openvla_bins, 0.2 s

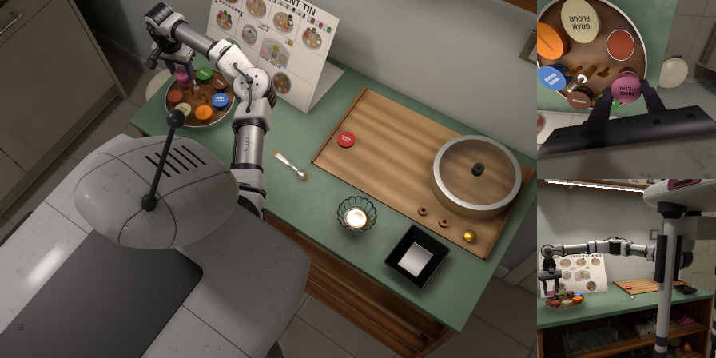R -258 -319 1557, 10 44 89, -93 -27 24, 49. Base. Camera 1312, -9 -44 -89

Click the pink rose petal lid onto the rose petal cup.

127 130 134 128 128 128 86 128 128 128
